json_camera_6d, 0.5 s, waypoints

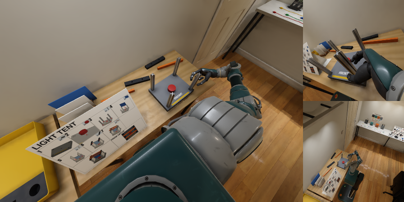R 292 -131 673, -72 68 14, -61 -71 35, 42, tips 15 18 124, 23 76 125, 7 75 125, -10 40 65, -22 39 59. Base. Head -35 63. Camera 662, 0 -44 -90
{"arm": {"position": [0.292, -0.131, 0.673], "rotation": [-0.338, -0.165, -0.927, -0.611, -0.711, 0.349], "gripper": 0.042, "thumb": [0.015, 0.018, 0.124], "index": [0.023, 0.076, 0.125], "middle": [0.007, 0.075, 0.125], "ring": [-0.010, 0.040, 0.065], "little": [-0.022, 0.039, 0.059]}, "base": [0.000, 0.000, 0.000], "head": [-0.619, 1.107]}

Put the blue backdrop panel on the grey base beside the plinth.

{"arm": {"position": [0.319, -0.166, 0.664], "rotation": [-0.338, -0.165, -0.927, -0.611, -0.711, 0.349], "gripper": 0.042, "thumb": [0.015, 0.018, 0.124], "index": [0.023, 0.076, 0.125], "middle": [0.007, 0.076, 0.125], "ring": [-0.010, 0.040, 0.065], "little": [-0.021, 0.040, 0.059]}, "base": [0.000, 0.000, 0.000], "head": [-0.618, 1.107]}
